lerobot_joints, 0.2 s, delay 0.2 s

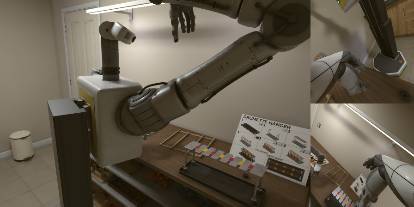R joints 119 67 -22 134 116 -99 79, 301 -81 736, 24 15 -96, 81 52 29, 104, tips 8 -18 129, 25 120 131, 6 121 131, -11 121 127. L joints 32 90 -55 123 119 -59 -83, 385 372 119, -2 0 -100, 33 95 -1, 36, tips 14 -25 134, 26 -76 136, 7 -77 135, -11 -43 72. Torso joints 874. Base. Camera -197 -713 691, 51 82 -27, 85 -52 2
{"right_j1.pos": 119.1, "right_j2.pos": 67.0, "right_j3.pos": -22.0, "right_j4.pos": 133.8, "right_j5.pos": 115.8, "right_j6.pos": -98.7, "right_j7.pos": 79.0, "right_grip.pos": 100, "right_thumb_x.pos": 7.8, "right_thumb_y.pos": -18.3, "right_thumb_z.pos": 128.5, "right_index_x.pos": 24.5, "right_index_y.pos": 120.1, "right_index_z.pos": 130.6, "right_middle_x.pos": 6.2, "right_middle_y.pos": 120.9, "right_middle_z.pos": 130.6, "right_ring_x.pos": -11.5, "right_ring_y.pos": 121.4, "right_ring_z.pos": 126.6, "left_j1.pos": 32.4, "left_j2.pos": 89.8, "left_j3.pos": -54.8, "left_j4.pos": 123.2, "left_j5.pos": 118.6, "left_j6.pos": -58.8, "left_j7.pos": -83.1, "left_grip.pos": 35, "left_thumb_x.pos": 14.3, "left_thumb_y.pos": -24.6, "left_thumb_z.pos": 133.7, "left_index_x.pos": 25.8, "left_index_y.pos": -76.2, "left_index_z.pos": 135.6, "left_middle_x.pos": 6.9, "left_middle_y.pos": -76.9, "left_middle_z.pos": 135.1, "left_ring_x.pos": -10.6, "left_ring_y.pos": -43.1, "left_ring_z.pos": 71.6, "t1.pos": 874.1, "forward.pos": 0.0, "left.pos": 0.0, "turn_left.pos": 0.0}

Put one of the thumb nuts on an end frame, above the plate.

{"right_j1.pos": 119.0, "right_j2.pos": 67.0, "right_j3.pos": -22.0, "right_j4.pos": 133.8, "right_j5.pos": 115.7, "right_j6.pos": -98.7, "right_j7.pos": 78.9, "right_grip.pos": 100, "right_thumb_x.pos": 8.2, "right_thumb_y.pos": -18.9, "right_thumb_z.pos": 128.1, "right_index_x.pos": 24.3, "right_index_y.pos": 120.6, "right_index_z.pos": 130.0, "right_middle_x.pos": 6.1, "right_middle_y.pos": 120.9, "right_middle_z.pos": 130.6, "right_ring_x.pos": -11.4, "right_ring_y.pos": 121.2, "right_ring_z.pos": 127.3, "left_j1.pos": 21.4, "left_j2.pos": 95.5, "left_j3.pos": -55.5, "left_j4.pos": 117.2, "left_j5.pos": 124.2, "left_j6.pos": -52.1, "left_j7.pos": -98.1, "left_grip.pos": 34, "left_thumb_x.pos": 14.2, "left_thumb_y.pos": -24.2, "left_thumb_z.pos": 134.6, "left_index_x.pos": 25.7, "left_index_y.pos": -76.1, "left_index_z.pos": 135.6, "left_middle_x.pos": 6.9, "left_middle_y.pos": -76.5, "left_middle_z.pos": 135.3, "left_ring_x.pos": -11.4, "left_ring_y.pos": -43.1, "left_ring_z.pos": 71.2, "t1.pos": 874.1, "forward.pos": 0.0, "left.pos": 0.0, "turn_left.pos": 0.0}
